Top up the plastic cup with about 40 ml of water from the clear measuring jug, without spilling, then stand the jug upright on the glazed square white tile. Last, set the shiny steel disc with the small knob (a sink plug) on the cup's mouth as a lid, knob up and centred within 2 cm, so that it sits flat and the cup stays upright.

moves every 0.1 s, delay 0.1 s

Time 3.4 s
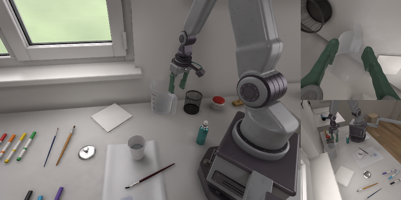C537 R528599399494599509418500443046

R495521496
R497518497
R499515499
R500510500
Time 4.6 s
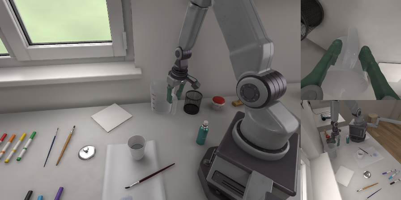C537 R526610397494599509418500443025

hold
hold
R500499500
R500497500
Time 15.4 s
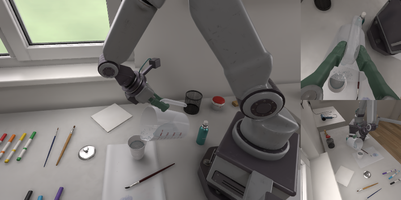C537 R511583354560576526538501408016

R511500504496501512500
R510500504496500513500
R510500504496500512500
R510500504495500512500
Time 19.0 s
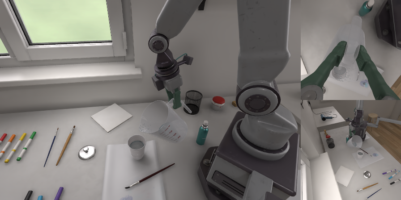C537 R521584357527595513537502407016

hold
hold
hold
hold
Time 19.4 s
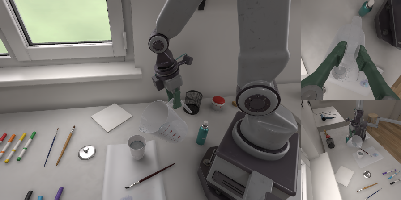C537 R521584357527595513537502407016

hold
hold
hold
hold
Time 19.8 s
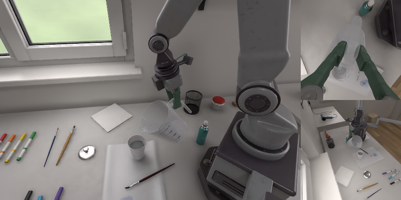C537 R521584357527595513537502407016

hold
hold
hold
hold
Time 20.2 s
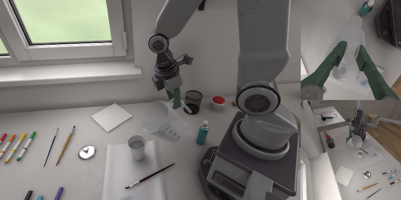C537 R521584357527595513537502407016

hold
hold
hold
hold
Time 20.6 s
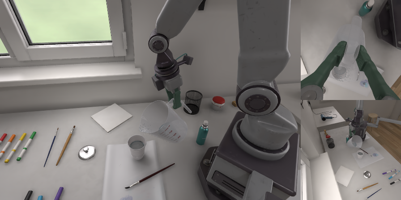C537 R521584357527595513537502407016

hold
hold
hold
hold
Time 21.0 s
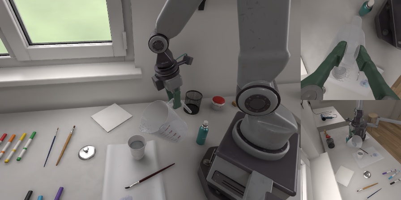C537 R521584357527595513537502407016

hold
hold
hold
hold
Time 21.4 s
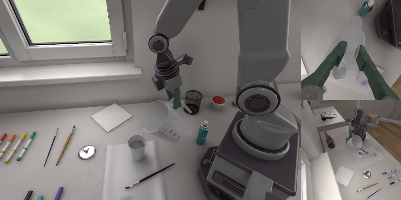C537 R521584357527595513537502407016

hold
hold
hold
hold
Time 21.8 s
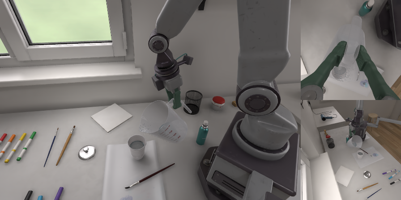C537 R521584357527595513537502407016

hold
hold
hold
hold
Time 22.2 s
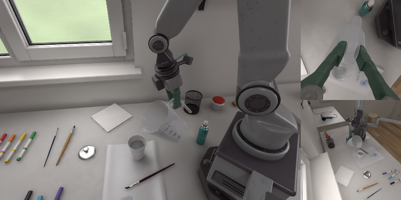C537 R521584357527595513537502407016

hold
hold
hold
hold
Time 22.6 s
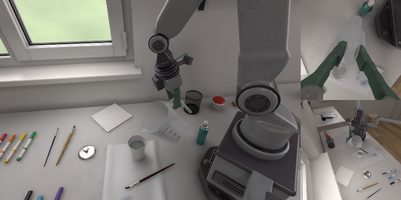C537 R521584357527595513537502407016

hold
hold
hold
hold
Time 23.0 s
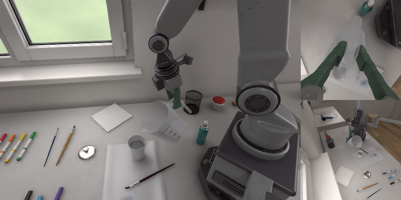C537 R521584357527595513537502407016

hold
hold
hold
hold
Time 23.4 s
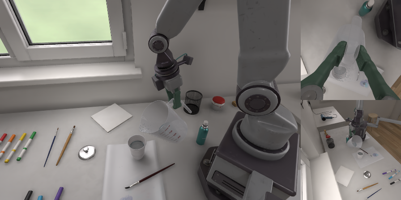C537 R521584357527595513537502407016

hold
hold
hold
hold
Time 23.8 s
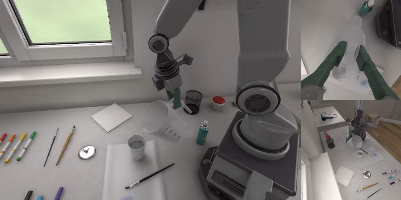C537 R521584357527595513537502407016

hold
hold
hold
hold
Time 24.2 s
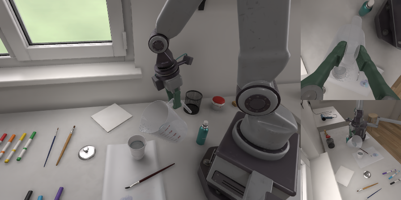C537 R521584357527595513537502407016

hold
hold
hold
hold
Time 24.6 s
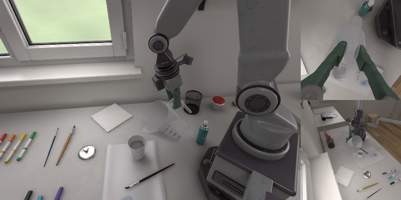C537 R521584357527595513537502407016

hold
hold
hold
hold
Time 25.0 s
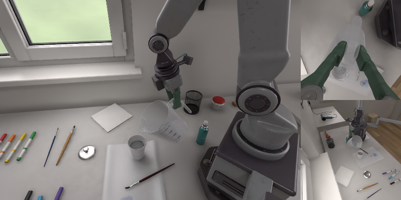C537 R521584357527595513537502407016

hold
R499499504500501501500
R497499508
R493499514499503503500
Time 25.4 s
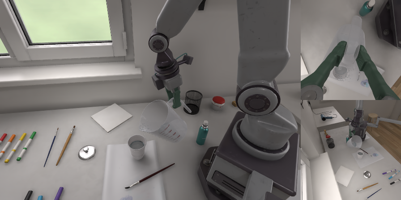C537 R520584358527596513536502407016

R489499519498504505500
R483499524498506506500
R477500527499507507500
R471502528499508509500
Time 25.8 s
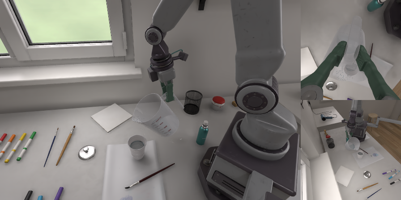C537 R514584367521597508529502404016

R466505527499509510500
R462508524499509510500
R459510521499509510500
R457512518499509511500
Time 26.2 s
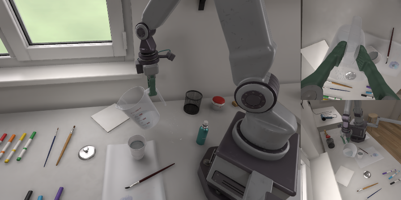C537 R499587378508600504516503401016

R458514515500509510500
R459515514500508510500
R461514513500508510500
R465513512501507509500
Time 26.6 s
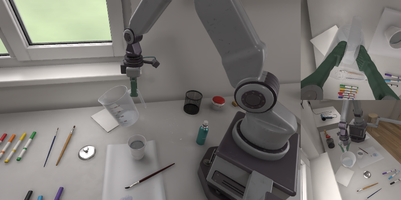C537 R481593385494600503503503400016

R470513512501506508500
R475512512501504507500
R481511512501503506500
R489511511501502506500
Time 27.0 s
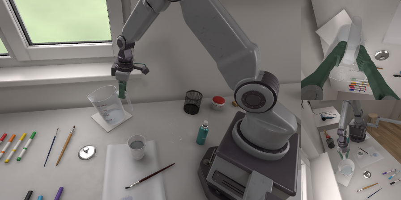C537 R469599390484599505494504400016

R495511510500501507500
R499510507500500507500
R503509504501500507500
R505508502501500508500
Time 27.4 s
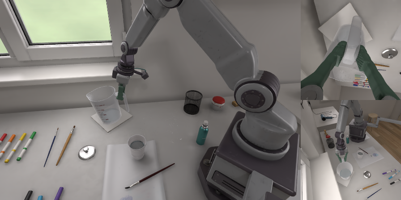C537 R467604393474596505493503400016

R507508501501501507500
R507507500501500505500
R507505500501500503500
R505504500500500502500
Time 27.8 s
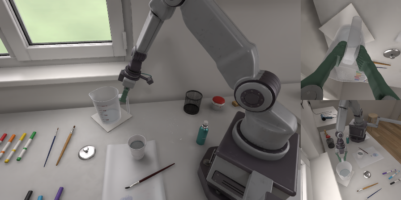C537 R469607394464593506492504400016

R504503500500500501500
hold
hold
R501501499
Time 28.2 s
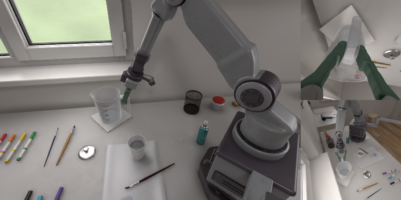C537 R470608394462592506492504400016

hold
hold
hold
hold
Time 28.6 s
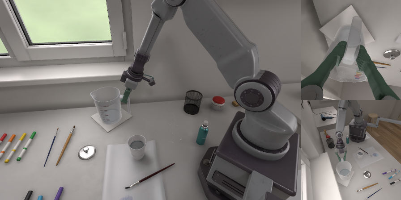C537 R470608394462592507492504400016

hold
hold
hold
hold
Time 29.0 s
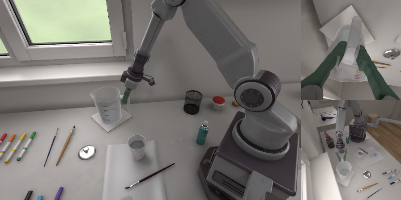C537 R470608394462592507492504400016

hold
hold
hold
hold
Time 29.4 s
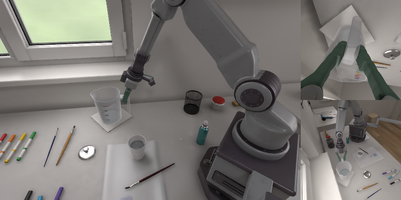C537 R470608394462592507492504400016

hold
hold
hold
R501502499500500500529
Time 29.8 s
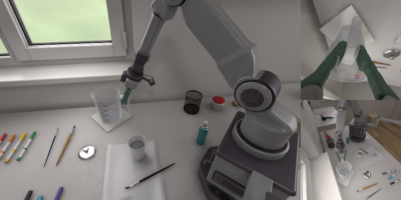C537 R470608394462592507492504400016

hold
hold
R500500500
hold
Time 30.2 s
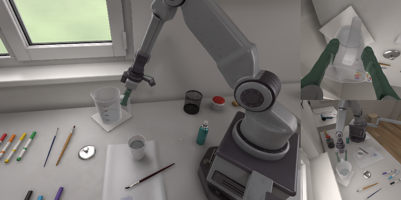C537 R470608394462592507492504400045

R501497500
R502493500
R504486500
R506479499
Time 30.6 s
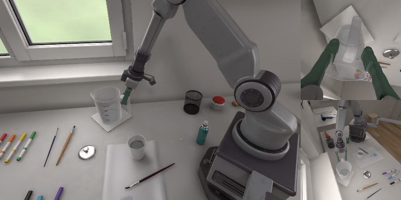C537 R471606394462592507492504400045

R505476494500499500500
R501477488499498500500
R492482480499496499500
R483489471499494499500
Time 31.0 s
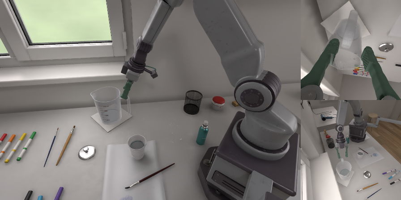C537 R472596390462592505494503400045

R476495464499493499500
R473499460499492499500
R472504460499492499500
R473509462499492499500
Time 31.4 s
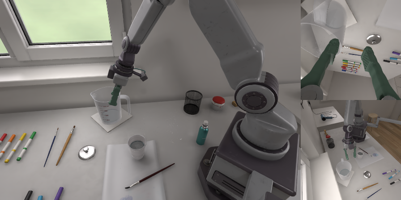C537 R462595374464593501505503400045

R474517466499493499500
R475525470499494500500
R476532473499494500500
R478536475499494499500
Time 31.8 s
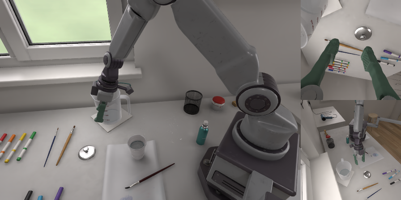C537 R451604360465594496515501401045

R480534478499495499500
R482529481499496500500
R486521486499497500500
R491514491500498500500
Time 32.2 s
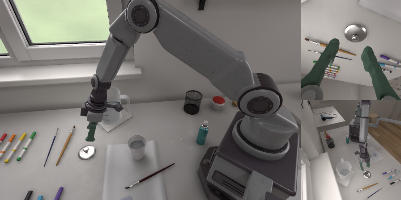C537 R443617351467594492522500403045

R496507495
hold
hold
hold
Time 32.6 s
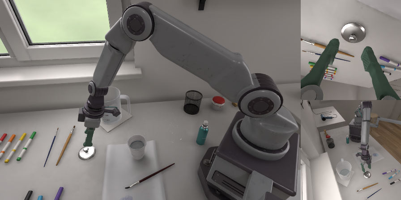C537 R441620349467594492523500403045

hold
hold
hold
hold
